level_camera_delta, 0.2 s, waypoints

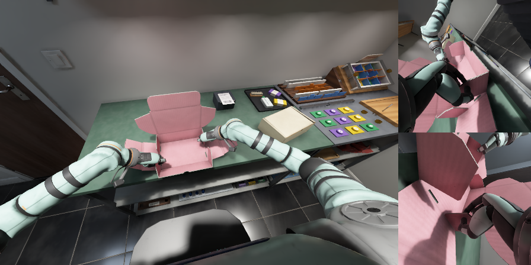R 29 550 406, -14 87 47, -99 -9 -14, 0, tips 12 32 90, 16 43 92, 6 38 50. L -170 521 256, 3 97 22, -96 9 -28, 3, tips 14 -27 91, 15 -50 92, 5 -37 62. Base. Head -11 47. Camera 591, 1 77 64, 100 -1 0

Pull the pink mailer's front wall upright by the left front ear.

R500505499499500500501t505515491i503486489m500499503 L500503500500500500499t500503500i500505500m500499500 B500500500 E500500
